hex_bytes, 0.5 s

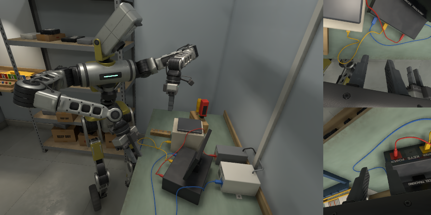R -78 543 560, 45 87 -21, 44 0 90, 30. L 66 405 762, -4 97 -25, -18 -25 -95, 31. Base. Camera 697, 3 47 88, 100 -5 0

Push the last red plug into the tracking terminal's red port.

done
